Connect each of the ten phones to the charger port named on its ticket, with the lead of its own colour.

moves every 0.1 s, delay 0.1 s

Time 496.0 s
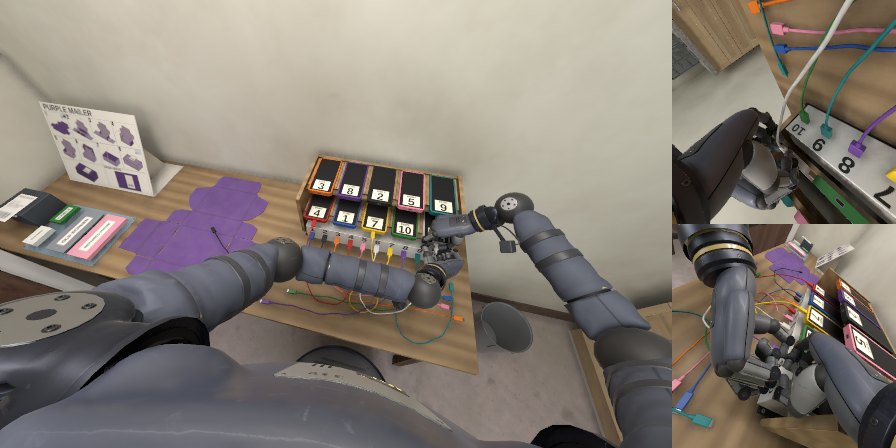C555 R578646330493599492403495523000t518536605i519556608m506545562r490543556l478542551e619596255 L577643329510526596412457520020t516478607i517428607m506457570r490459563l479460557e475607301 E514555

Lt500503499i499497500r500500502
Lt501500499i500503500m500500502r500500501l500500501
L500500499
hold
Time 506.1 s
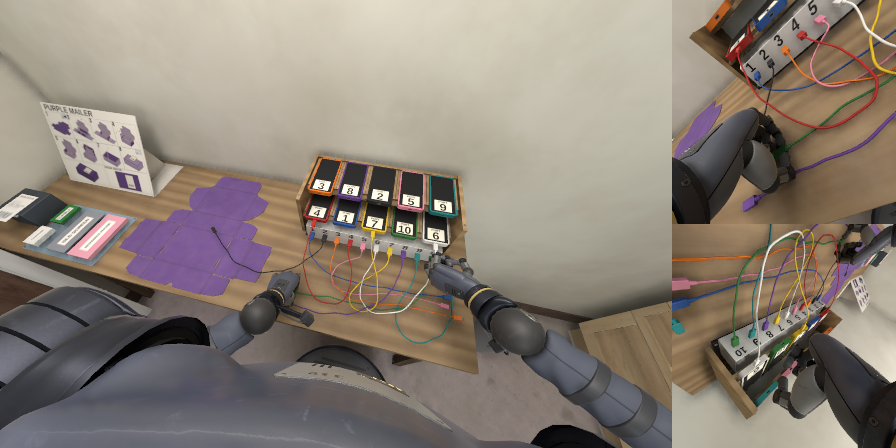C555 R576629315533527590412542520005t517532606i518562607m507543574r490540566l479539559e631590209 L472671305501600506481507402004t517468606i518441608m506457574r490460566l479461560e403612229 E514555

Lt501500500i500501499
Lt500497499i500504498m500500499r500500498l500500499
Lt501496499m500500497r500500497l500500497
Ll501500497
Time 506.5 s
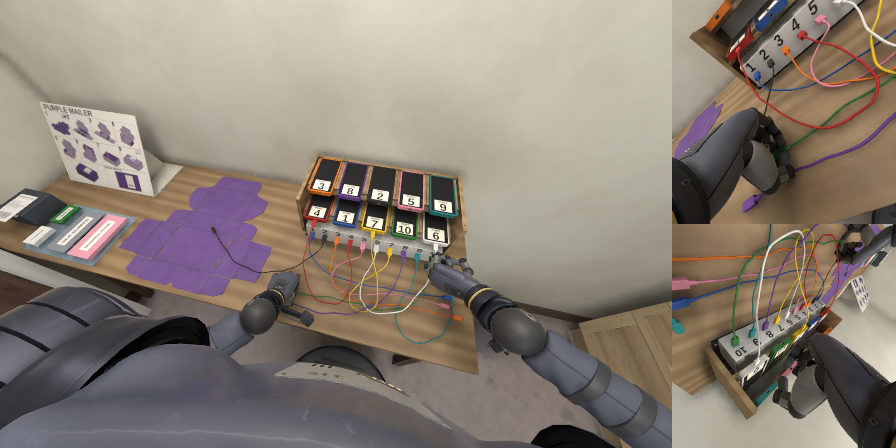C555 R576629315533527590412542520005t517532606i518562607m507543574r490540566l479539559e631590209 L472672305501600507481507402002t517467606i519443608m506457574r490460566l479461559e403612229 E514555

Li501505498m500500497r500500497
Lm500500497r500500497l501499498
hold
Lm500500497r500500497l500500498
Lm500500497l500500498
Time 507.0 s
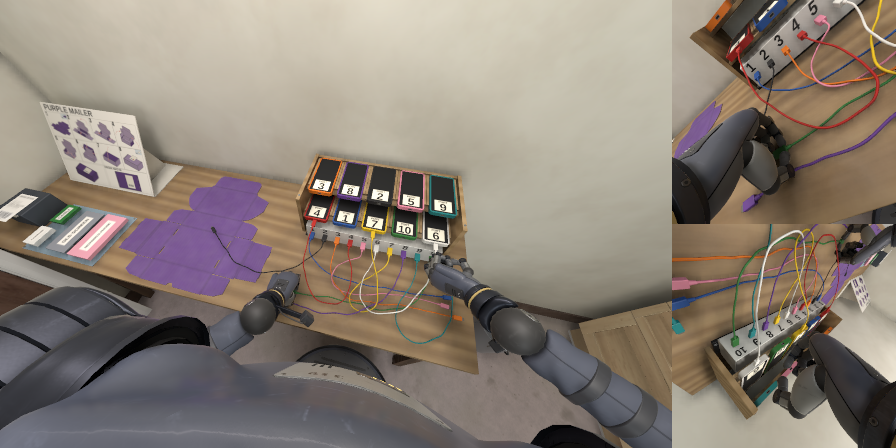C555 R576629315533527590412542520005t517532606i518562607m507543574r490540566l479539559e631590209 L472672305501600507481507402001t518466606i519443608m507457569r490460561l479460556e403612229 E514555

L500499500
L500495500m500499498r499499498l500499499
L500492501
L500490500
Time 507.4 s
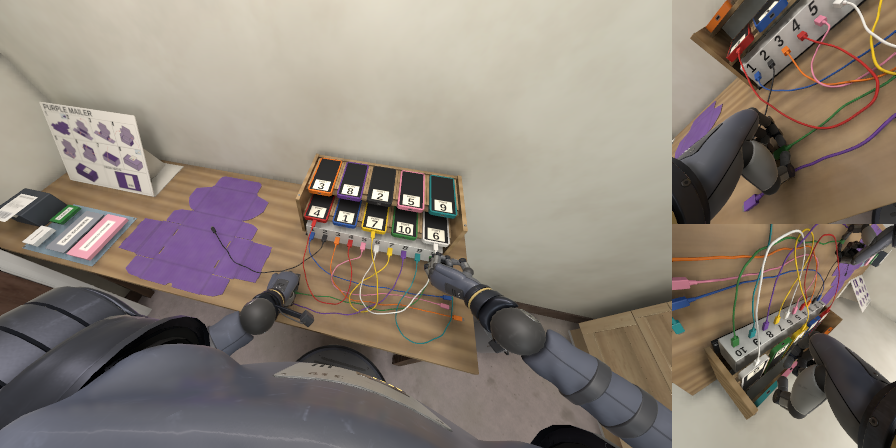C555 R576629315533527590412542520005t517532606i518562607m507543574r490540566l479539559e631590208 L472671305501600507481507402001t518466606i519443608m507457566r491460559l479460553e403612229 E514555

L500489500
L500490500t500496498m500500499r500498499l500499499
hold
L499498500
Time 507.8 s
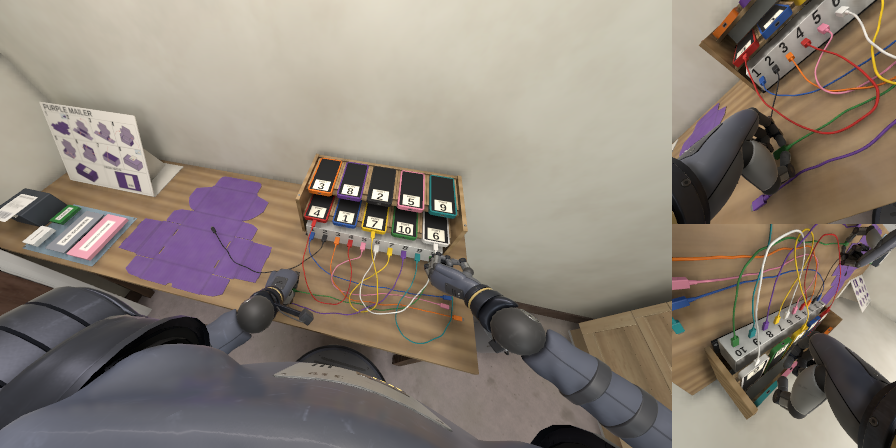C555 R576629315533527590412542520005t517532606i518562607m507543574r490540566l479539559e631590208 L472666305501600507481507402002t518466606i519443608m507456565r490459558l478459553e402611229 E514555

hold
L500500500
hold
hold
hold
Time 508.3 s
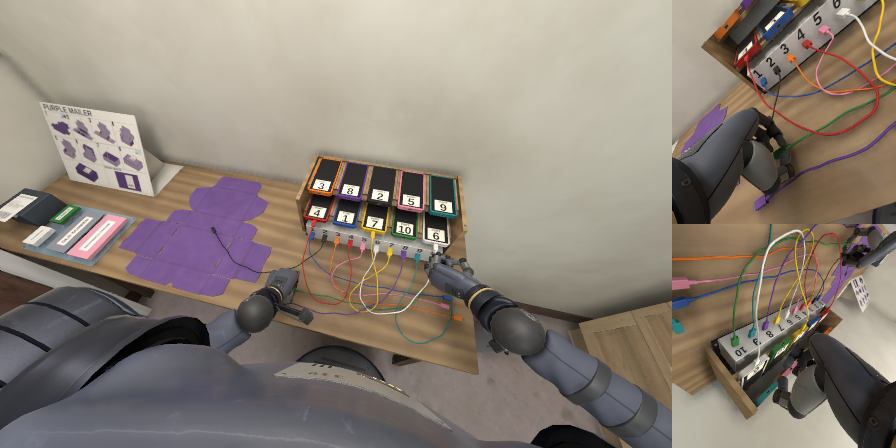C555 R576629315533527590412542520005t517532606i518562607m507543574r490540566l479539559e631590208 L472666305501600507481507402002t518466606i519443608m507456564r490457557l478458552e402611229 E514555

L500500501
hold
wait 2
L500504500
L500507500
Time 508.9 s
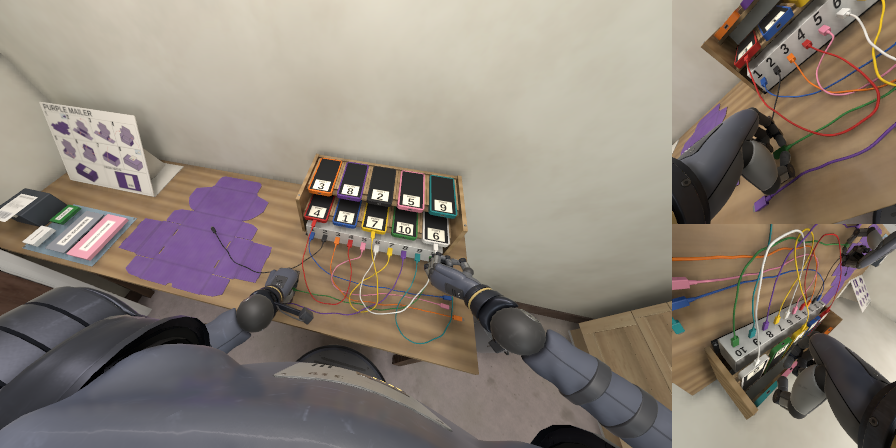C555 R576629315533527590412542520005t517532606i518562607m507543574r490540566l479539559e631590208 L472666305501600507481507402002t518466606i519443608m507456564r490457557l478458552e402611229 E514555

L500509499
L500509500
L500509500
L500507500
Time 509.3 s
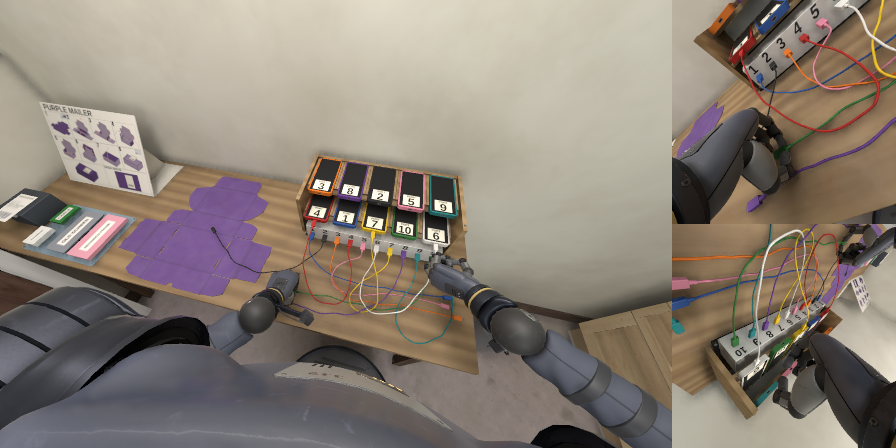C555 R576629315533527590412542520005t517532606i518562607m507543574r490540566l479539559e631590208 L472670305501600507481507402002t518466606i519443608m507456564r490457557l478458552e403612229 E514555

L501504500
hold
L500501500
hold
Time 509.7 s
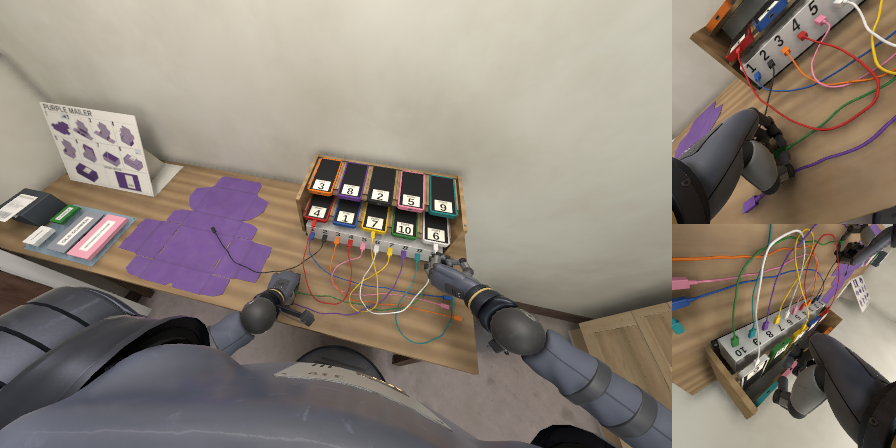C555 R576629315533527590412542520005t517532606i518562607m507543574r490540566l479539559e631590208 L472671305501600507481507402002t517466606i519443608m507456564r490457557l478458552e404612229 E514555

hold
Lt500498499i500502498m500500502r500500502l501500501
Lt500502500i499496499m500500506r500502504l500501503
Lt500505502i499493500m500500506r500502507l500501504
Lt500505501i499493500r500501503l500501503
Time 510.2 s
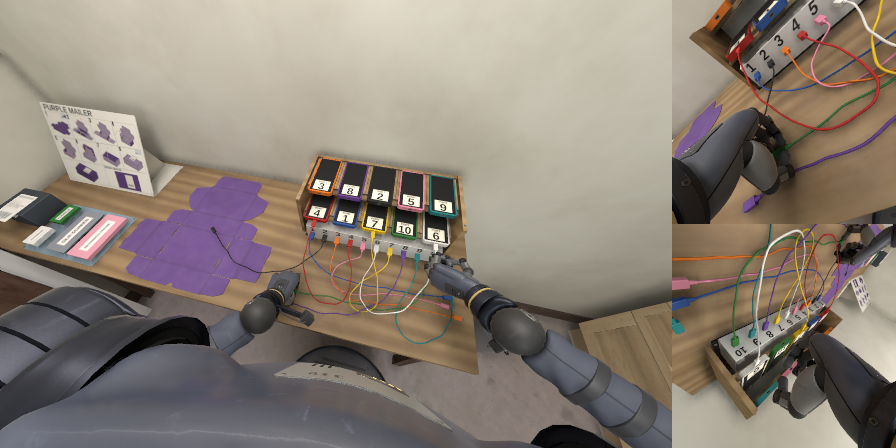C555 R576629315533527590412542520005t517532606i518562607m507543574r490540566l479539559e631590208 L472671305501600507481507402003t517467606i518441608m507456568r490459560l478459554e403612229 E514555

Lt500505501m500500502r500500502
Lt500504501m500500502r500500502l500500502
Lt500504501m500501504
Lr500500502
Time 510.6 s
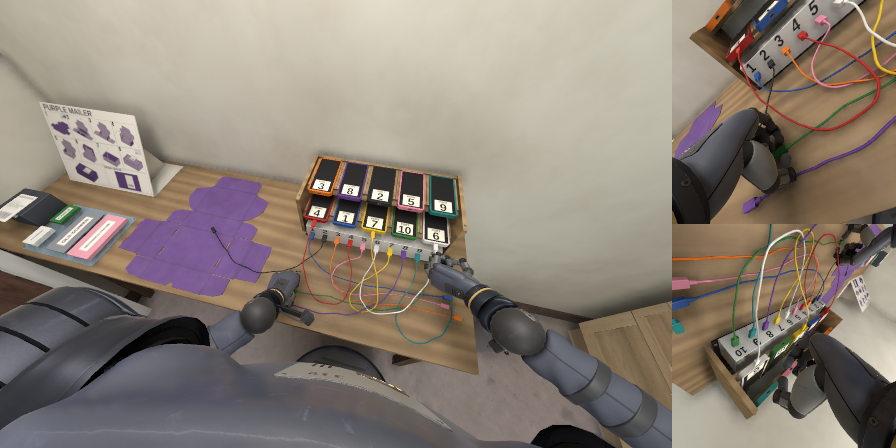C555 R576629315533527590412542520005t517532606i518562607m507543574r490540566l479539559e631590208 L472671306501600507481507402010t517470606i517435608m507456572r490459564l478460557e403612229 E514555

Ll501500501
hold
hold
Ll500501501
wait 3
L500503499t500501501
L500504499501499500500
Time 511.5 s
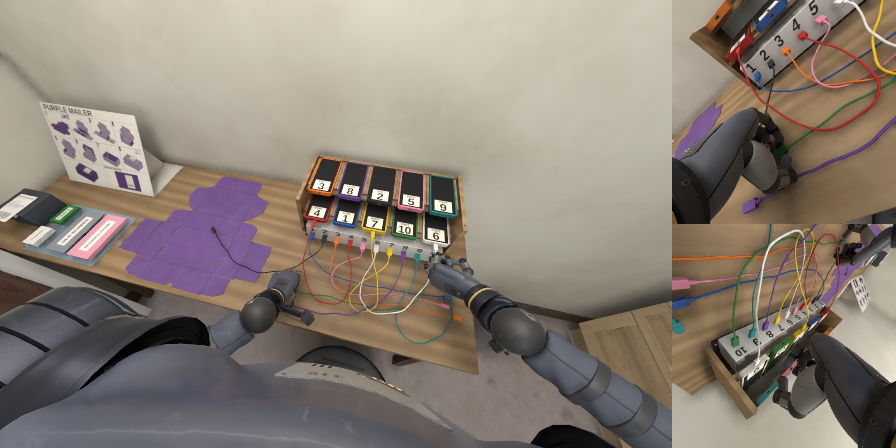C555 R576629315533527590412542520005t517532606i518562607m507543574r490540566l479539559e631590208 L472671306501600507481507402011t517472606i517435608m507457574r490459566l478461559e403612229 E514555

hold
L500504500500499500500
hold
Lt501501502
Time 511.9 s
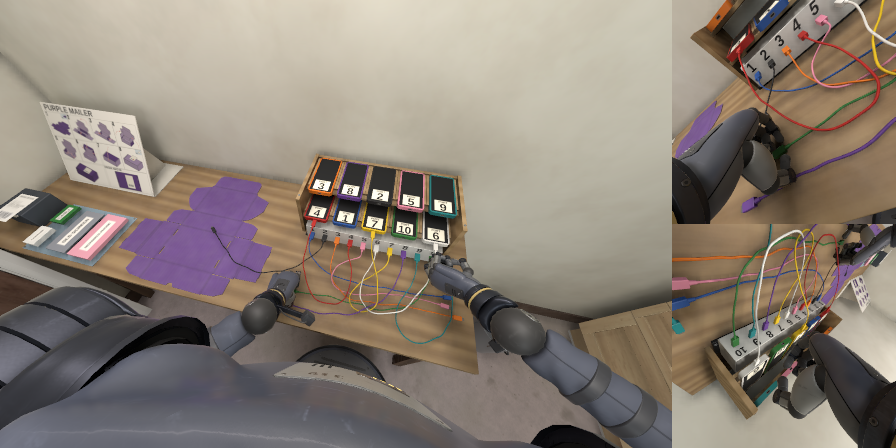C555 R576629315533527590412542520005t517532606i518562607m507543574r490540566l479539559e631590209 L472672306501600507482507402010t517471606i517435608m507457574r490459566l478461559e404613229 E514555

Lt502501502
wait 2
Lt501497502i500504500
Lt501496501i501505500
Li501505500
Li501505500
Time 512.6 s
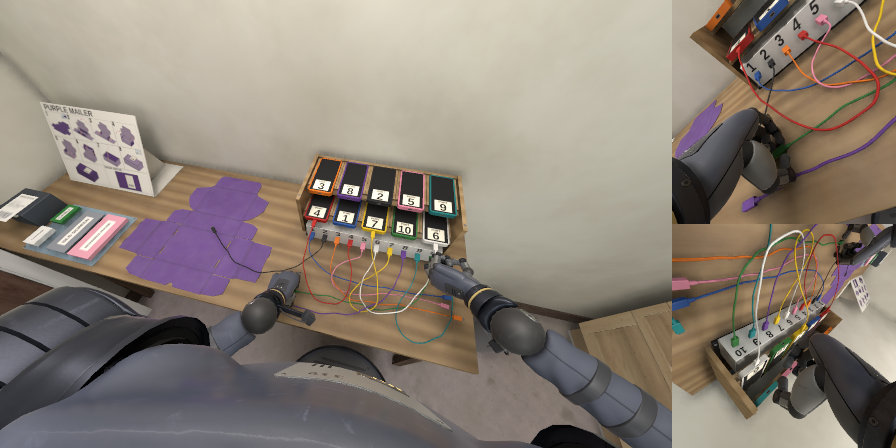C555 R576629315533527590412542520005t517532606i518562607m507543574r490540566l479539559e631590209 L472671306501600507482507402007t516470606i518439608m507457574r490459566l478461559e404613229 E514555

Lt501497501i500505500
Lt501497501i500505500
Lt501496501i501505500
Lt501499500i500502499m500500499
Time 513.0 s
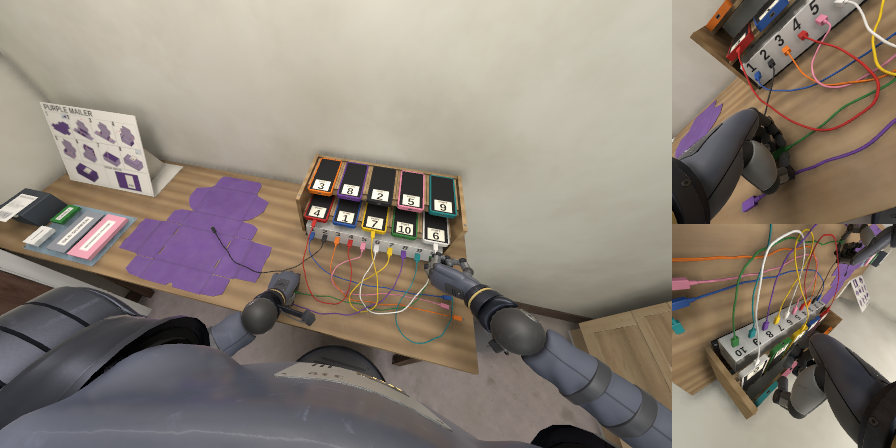C555 R576629315533527590412542520005t517532606i518562607m507543574r490540566l479539559e631590209 L472671306501600507482507402002t517468606i518444608m507457574r490459566l478461559e404613229 E514555

Lt501496498i501505497m500500497r500500498l501500498
Lr500500497
Li501505498m500500497r500500497l501500497
Lm500500497r500500497
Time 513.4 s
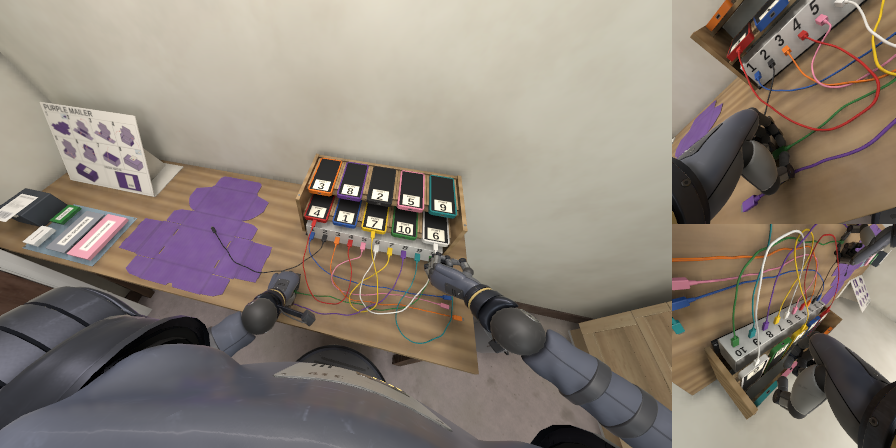C555 R576629315533527590412542520005t517532606i518562607m507543574r490540566l479539559e631590209 L472672306501600507482507402001t517466606i519443608m507457572r490459563l479461557e404613229 E514555

Lm500500497r500500497l500500498
Lm500500497r500500497l500500498
hold
Lm500500497r500499498l500499498
L500503501e498500503
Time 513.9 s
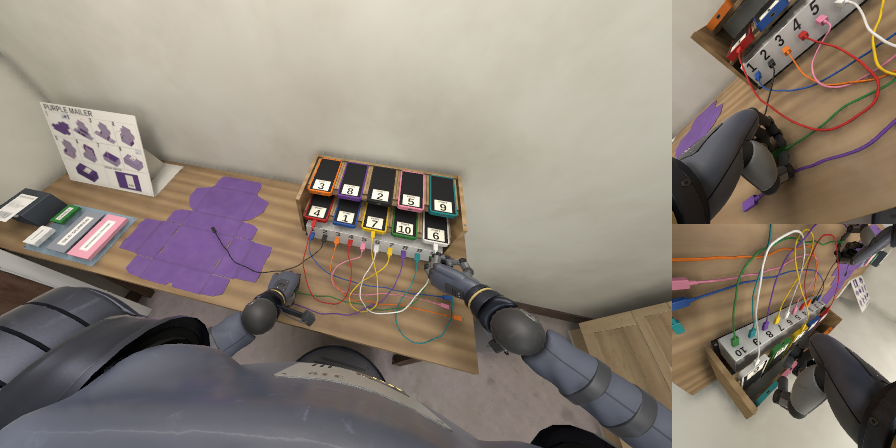C555 R576629315533527590412542520005t517532606i518562607m507543574r490540566l479539559e631590209 L472672306501600507482507402001t517466606i519443608m507457568r490460560l479461554e404613228 E514555

L500500501
L500496501m500499499r499499499l500499499
L500492501
L499489500
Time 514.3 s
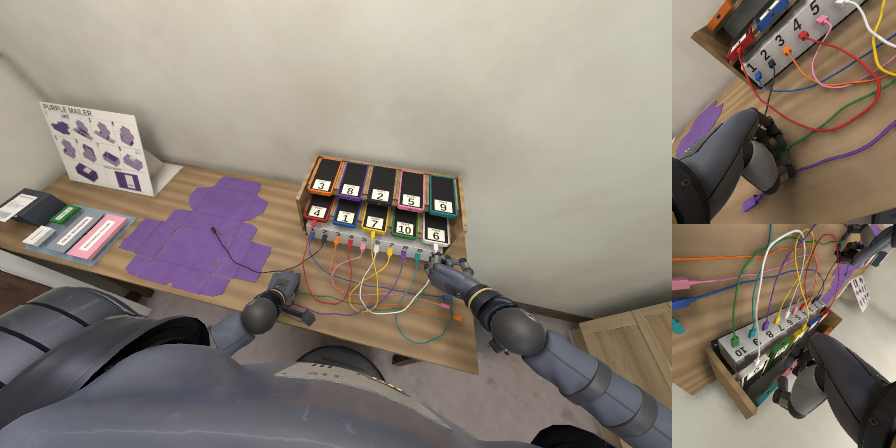C555 R576629315534527590412542520005t517532606i518562607m507543574r490540566l479539559e631589208 L472671305501600507482507402001t517466606i519443608m507456565r490459558l478459553e403612229 E514555

L500489499
L500491500
L500495500
hold
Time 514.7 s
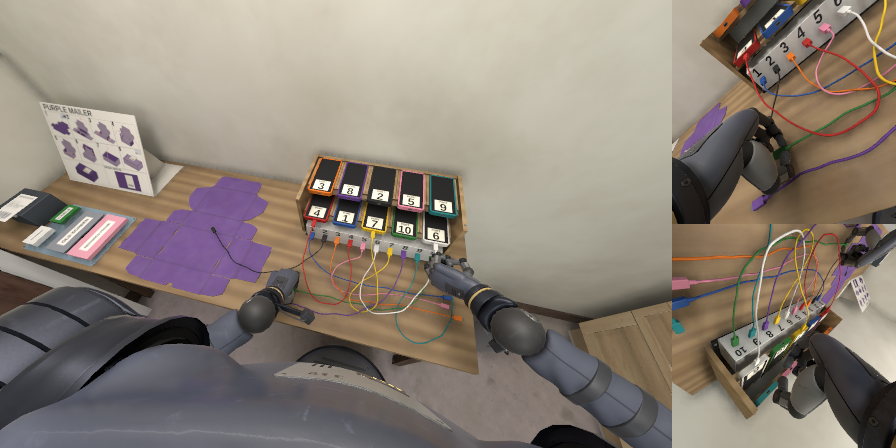C555 R576629315533527590412542520005t517532606i518562607m507543574r490540566l479539559e631589208 L472667305501600507482507402002t517466606i519443608m507456565r489458558l478459552e403612229 E514555

hold
L499491497t501494497i501507496
L500483491500501500500t501488494i502513492m500500501r500500501l501500501
L509480480500507500500t502481489i504519487r501500500
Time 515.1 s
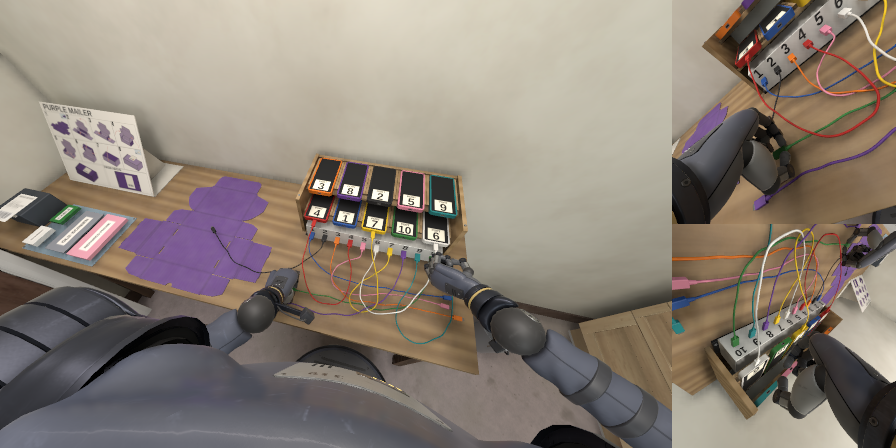C555 R576629315534527590412542520005t517532606i518562607m507543574r490540566l479539559e631589208 L472666305501600507482507402002t517466606i519443608m507456565r489458558l478459552e402611229 E514555

L520482470500513499500t503479487i504521485m500500499r500499499l500500499
L528485466499516499500r500499498
L533487468499518499500m500499498
L536489475499519499500t504478486e504507512
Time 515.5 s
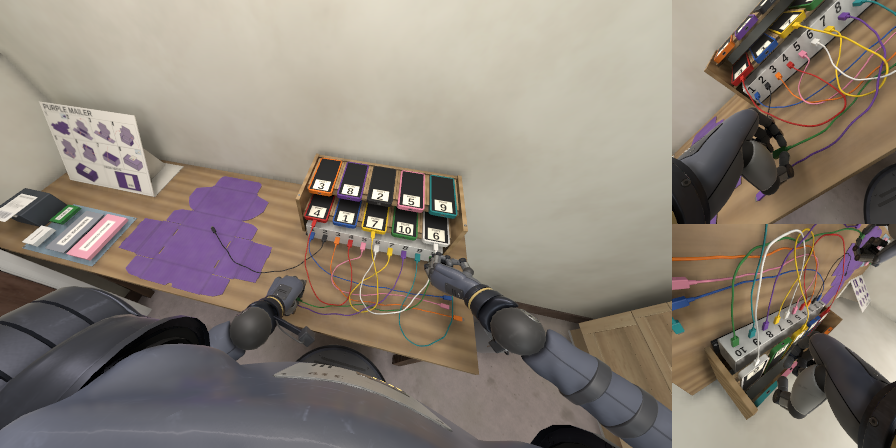C555 R576629315534527590412542520005t517532606i518562607m507543574r490540566l479539559e631590208 L478658296502600507470507405001t516466606i519444609m507456565r490458558l478459552e400609226 E514555

L538490482499520499500
L539490487499520499500
L539490490499519498500
L538490494499519499500
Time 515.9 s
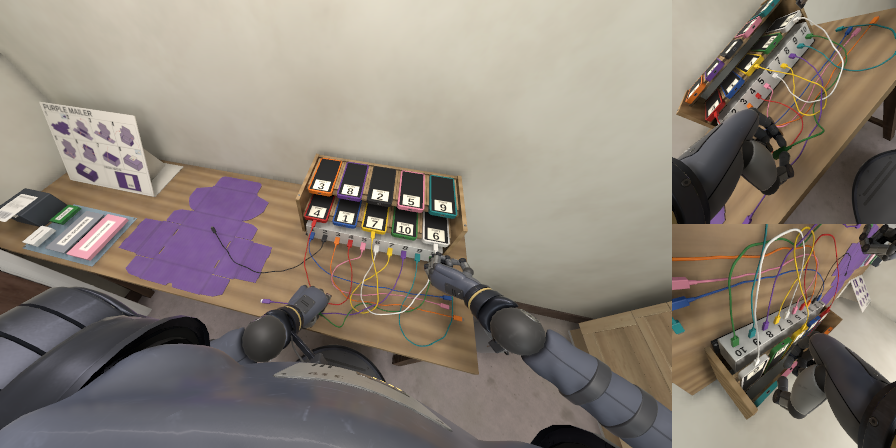C555 R576629315534527590412542520005t517532606i518562607m507543574r490540566l479539559e631590208 L493653286505600505445507417002t516466607i518444609m507455563r490457557l478459551e404614233 E514555

L537490498499520499500
L536490504498520499500
L534491509498519499500
L532491514498519499500
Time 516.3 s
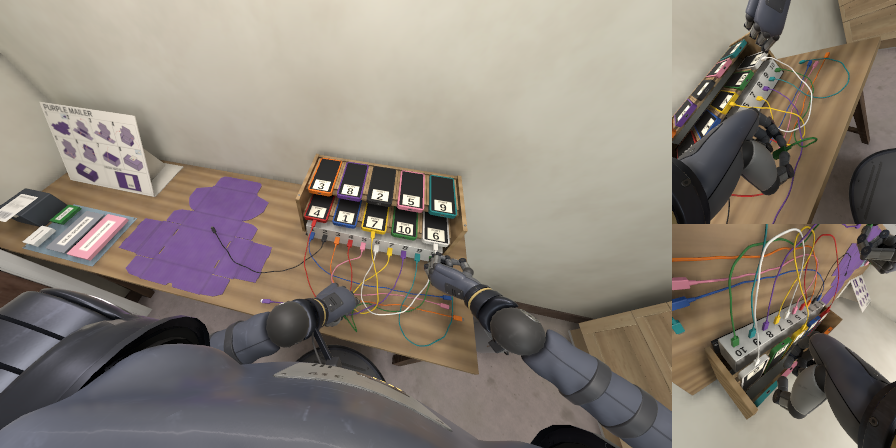C555 R576629315534527590412542520005t517532606i518562607m507543574r490540566l479539559e631590208 L511649284507600501421506439002t516466607i518444609m507455563r490457557l478459551e414622247 E514555

L531491518499519499500
L530491522499519499500
L529491524498519499500
L528491526498519500500
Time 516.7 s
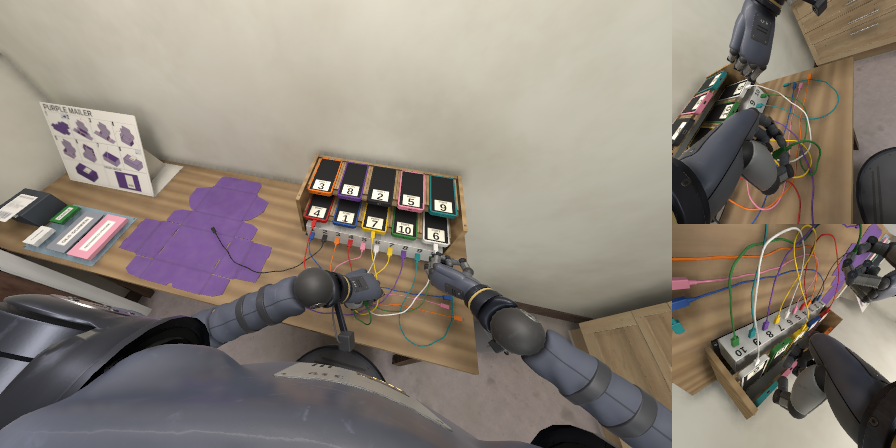C555 R576629315534527590412542520005t517532606i518562607m507543574r490540566l479539559e631590208 L525645291507600498407506463002t516466607i518444609m507455563r490457557l478459551e425624267 E514555

L528492526499519500500
L529493526499519499500
L529494527499519499500
L529497530499519500500
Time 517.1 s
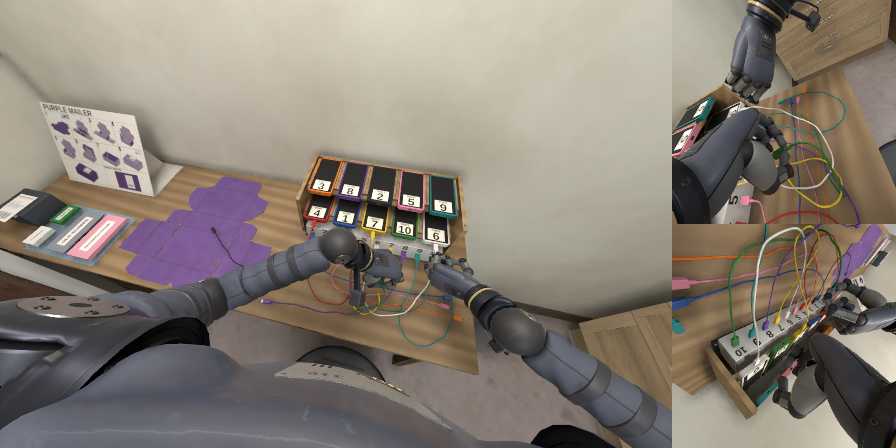C555 R576629315534527590412542520005t517532606i518562607m507543574r490540566l479539559e631590208 L535642301506600495401505487002t516466607i518444609m507455563r490457557l478459551e437620286 E514555

L529501533499518500500
L526505533499514500500
R499500500 L521507531499511500500
R493501499 L514508527499507500500
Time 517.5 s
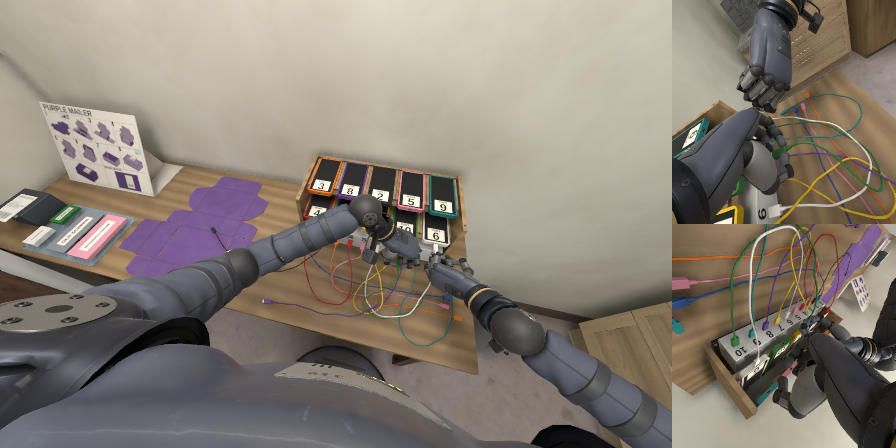C555 R576629315534527590412542520005t517532606i518562607m507543574r490540566l479539559e630590208 L548642316504600491401505516002t516466607i518444609m507455563r490457557l478459551e451613300 E514555

R484502499501500500500 L509507524
R474504499 L505507521
R467507500 L503505517501500499500
R468510504 L502503510
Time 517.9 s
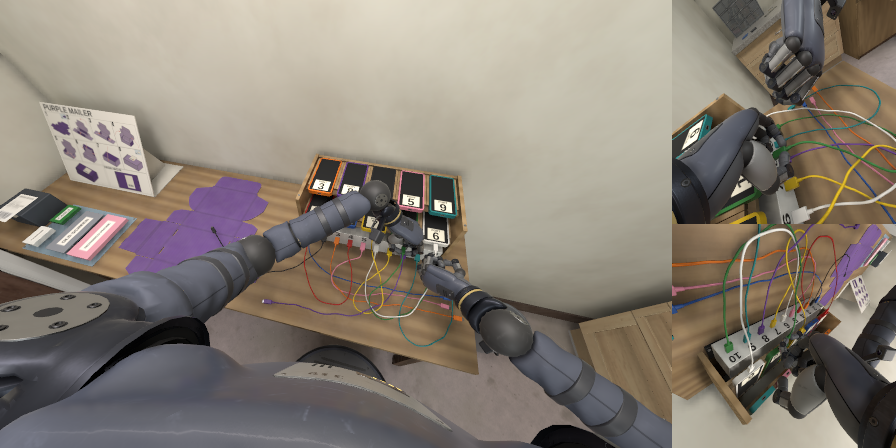C555 R571630314534526590412542521005t517532606i518562607m507543574r490540566l479539559e627596209 L553645325503599490403505522002t516466607i518444609m507455563r490457557l478459551e459608304 E514555

R473513509
R479514513 L500500500
R484513514
R488512512
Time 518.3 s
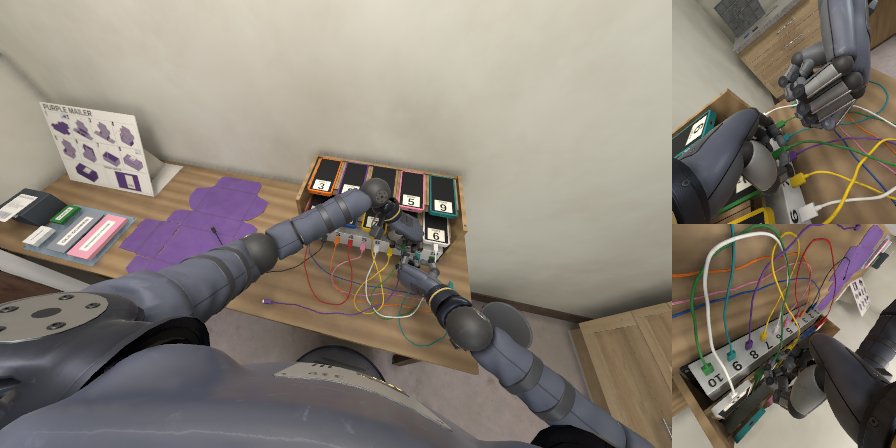C555 R559635317534526590412542521005t517532606i518562607m507543574r490540566l479539559e617608214 L554646329503599490403506522002t516466607i518444609m507455563r490457557l478459551e460608305 E514555

R492509510
R495505505
hold
R500500500
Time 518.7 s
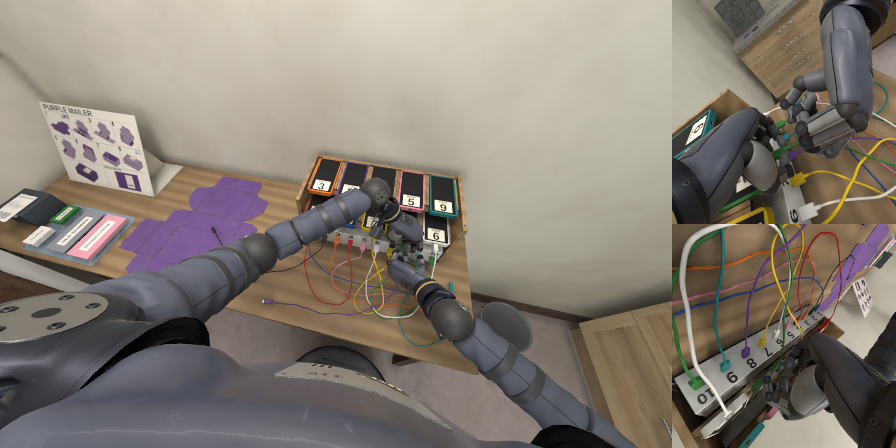C555 R554639322534526590412542521005t517532606i518562607m507543574r490540566l479539559e612612217 L554646329503599491403506522002t516466607i518444609m507455563r490457557l478459551e460608305 E514555

hold
L500500500500499500500
L500500501500496500500
L501500502501493500500
L501499502501492500500
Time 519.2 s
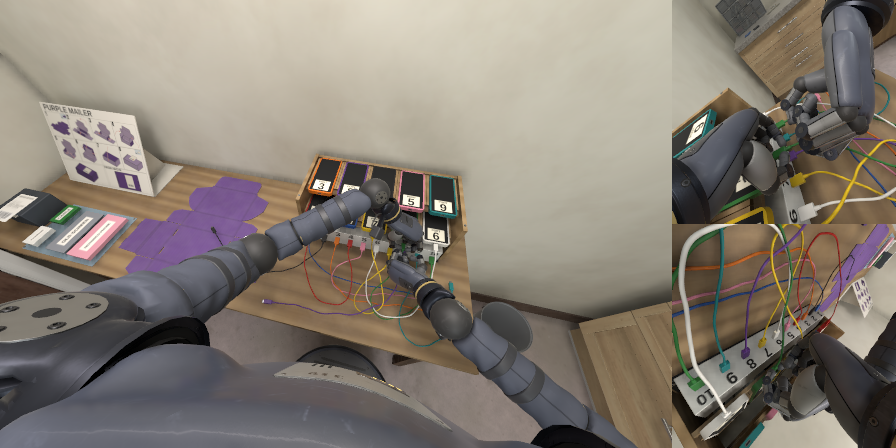C555 R554639322534526590412542521005t517532606i518562607m507543574r490540566l479539559e612612217 L554646329504599491402505521002t516466607i518444609m507455563r490457557l478459551e460608305 E514555

L502499502501493499500
L501500504501495500500
L501500505
R500501504 L501500505
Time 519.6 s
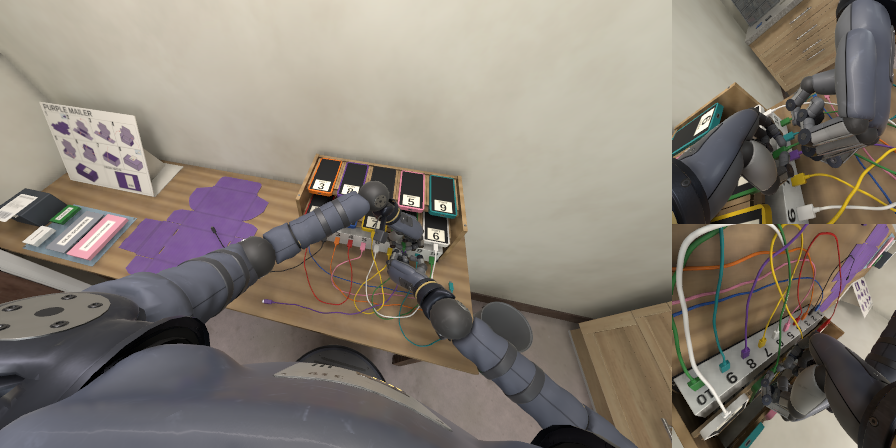C555 R554639322534526590412542521005t517532606i518562607m507543574r490540566l479539559e613612217 L554646330505600492401506510002t516466607i518444609m507455563r490457557l478459551e459609304 E514555

R499501508 L501500504
R498502511 L501500504
R498504511 L501500504
R499505511
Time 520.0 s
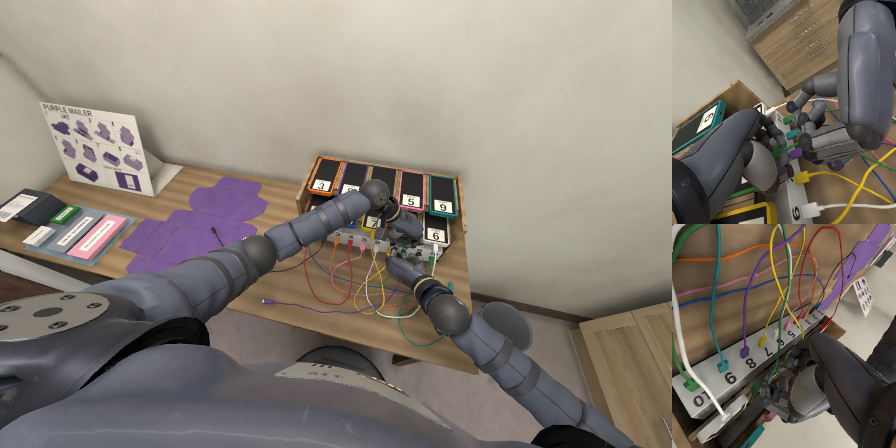C555 R554640324534526590412542521005t517532606i518562607m507543574r490540566l479539559e612613220 L555646332504600493401505510002t516466607i518444609m507455563r490457557l478459551e460608304 E514555

R499504510 L501499502
R500503508
R500503507 L500500503
hold
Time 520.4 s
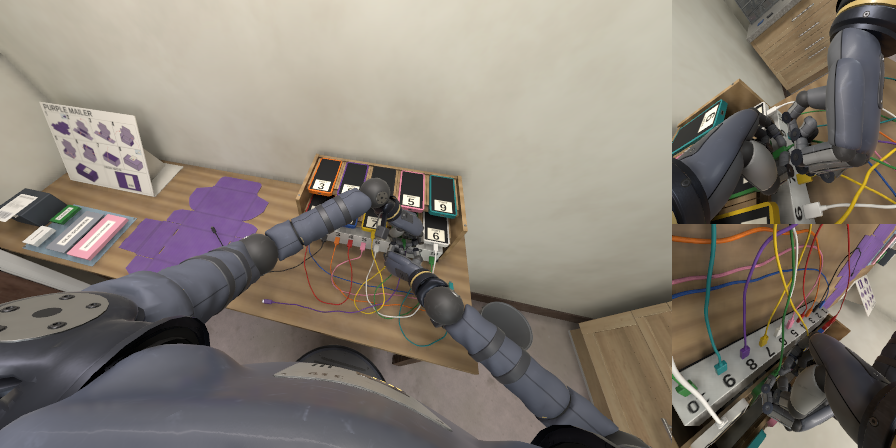C555 R553641329534526590412542521005t517532606i518562607m507543574r490540566l479539559e610614223 L555646333505600493401505510002t517466607i518444609m507455563r490457557l478459551e460608305 E514555

hold
R500500500
hold
hold
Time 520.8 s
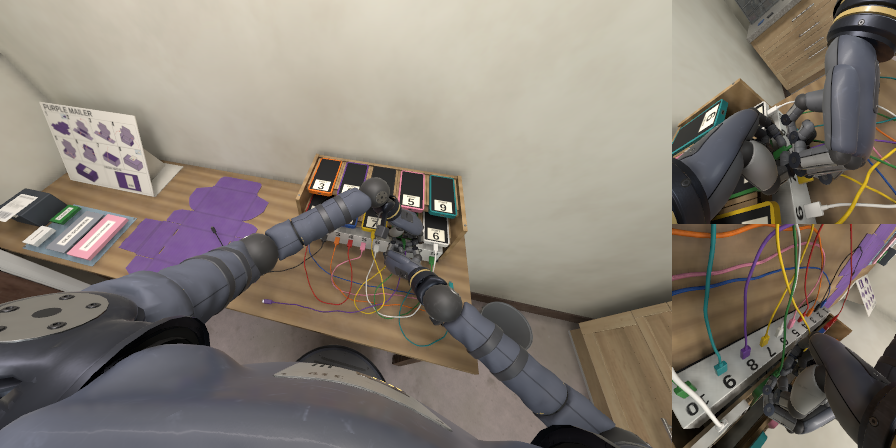C555 R553642330534526590412542521005t517532606i518562607m507543574r490540566l479539559e610614224 L555646334505600493401505510002t518466607i518444609m507455563r490457557l478459551e460608305 E514555

hold
hold
hold
hold
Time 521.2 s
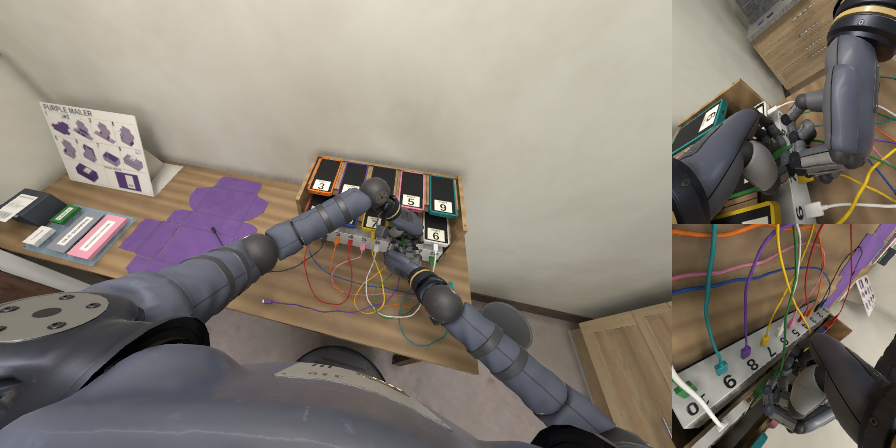C555 R553642330534526590412542521005t517532606i518562607m507543574r490540566l479539559e610614224 L555646334505600493401505510002t518466607i518444609m507455563r490457557l478459551e460608305 E514555

hold
hold
hold
hold
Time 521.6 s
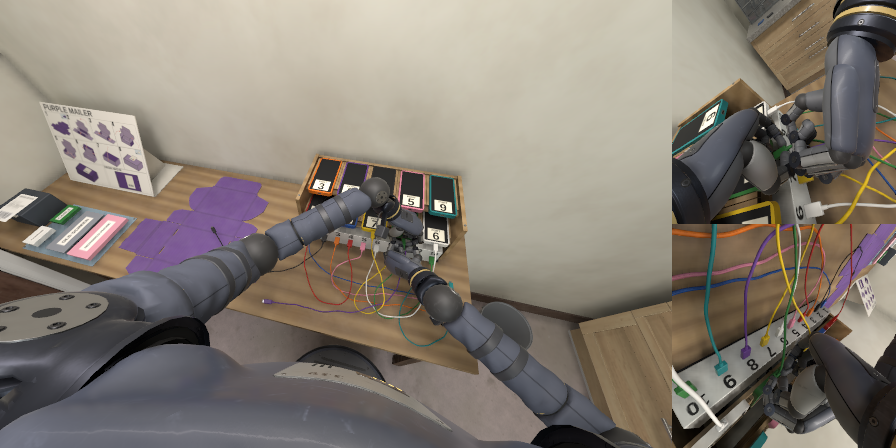C555 R553642330534526590412542521005t517532606i518562607m507543574r490540566l479539559e610614224 L555646334505600493401505510002t518466607i518444609m507455563r490457557l478459551e460608305 E514555

hold
hold
R501501504 L500500501
R502503507 L500500502
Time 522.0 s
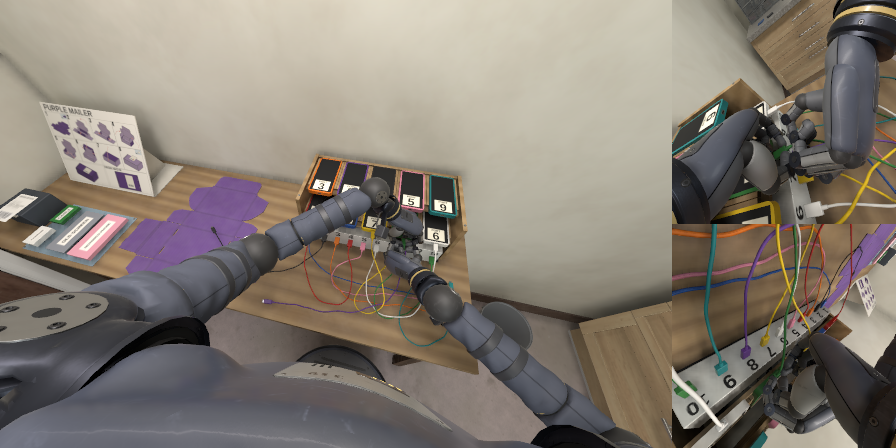C555 R553642330534526590412542521005t517532606i518562607m507543574r490540566l479539559e610614224 L555646334505600493401505510002t518466607i518444609m507455563r490457557l478459551e460608305 E514555

R501503508
R501503507 L500500503
R501502505
R501501504
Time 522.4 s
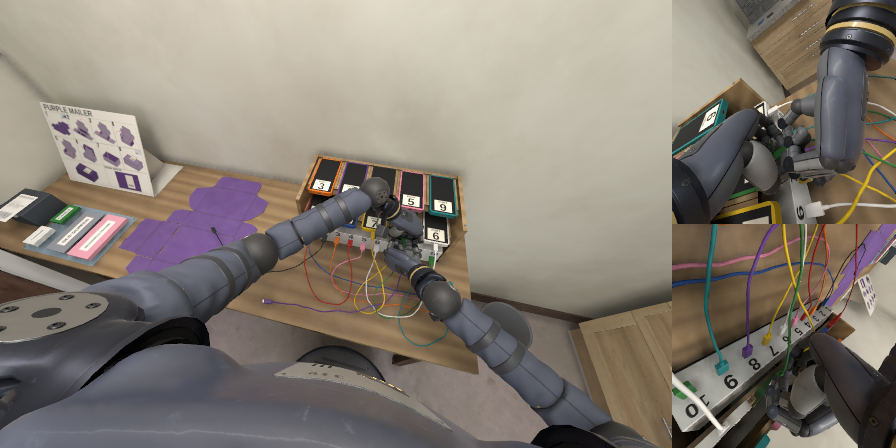C555 R554643333534526590412542521005t517532606i518561607m507543574r490540566l479539559e610614226 L555646334505600493401505510002t518466607i518444609m507455563r490457557l478459551e461608305 E514555

Ri499501502 L500501502
R501500503i499502502
hold
hold
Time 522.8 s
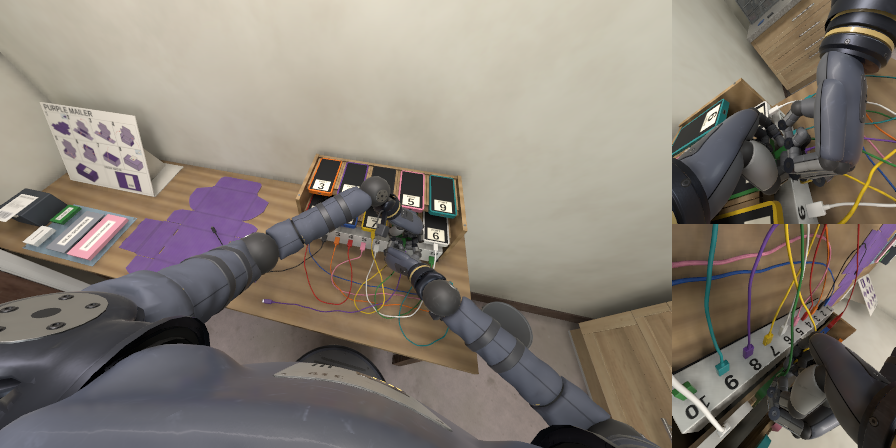C555 R554644333533526591412542520005t517532606i518561607m507543574r490540566l479539559e610614226 L555645334505600493401505510002t518466607i518444609m507455563r490457557l478459551e461607305 E514555

Rt500504500i500497501
Ri500496501
Rt500504500i500496501
Ri500496501
Ri500496500
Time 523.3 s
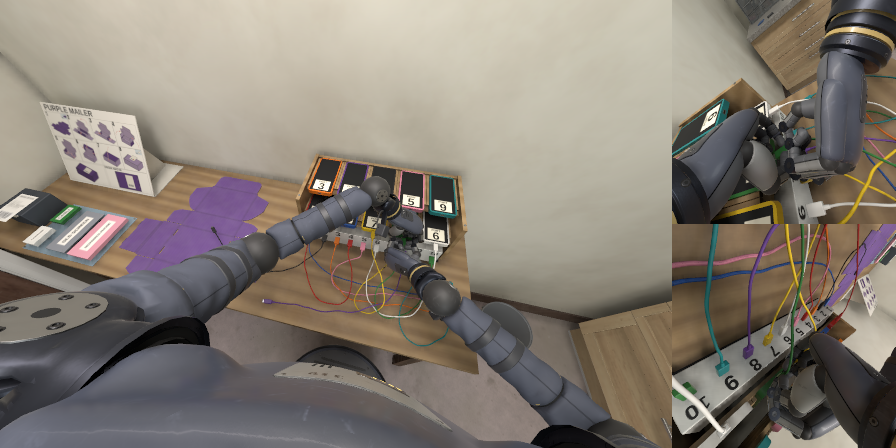C555 R554644333533526591411542520001t517535606i518558607m507543574r490540566l479539559e610614226 L555645334505600493401505510002t518466607i518444609m507455563r490457557l478459551e461607305 E514555

Rt500502500i500495500
Rt500503500i500496500
Rt500503500i500496500
Rt500503500i500496500
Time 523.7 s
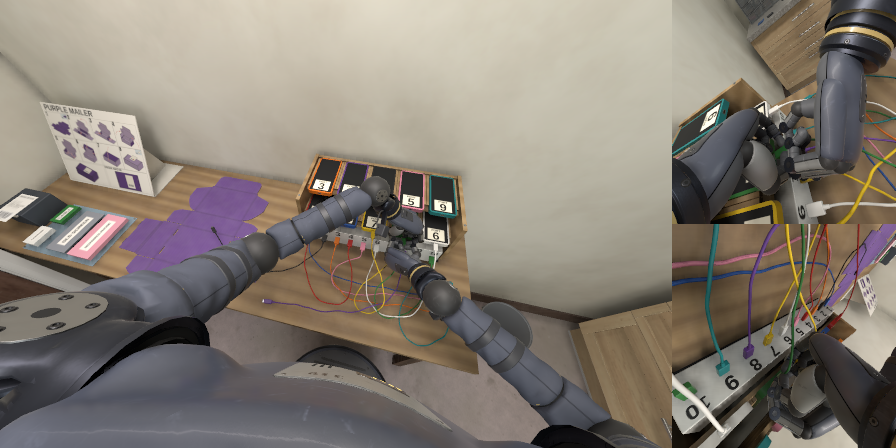C555 R554644333533526591412542520000t517537606i519553607m507543574r490540566l479539559e610614226 L555645334504600493401505510002t518466607i518444609m507455563r490457557l478459551e461607305 E514555

Rt500499500i500496499
Rt500500499i500499500 L499501502
Rt501509495i501493495m500500499r500500498l500500499
Rt502517490i503486490m500500497r500500497l500500497
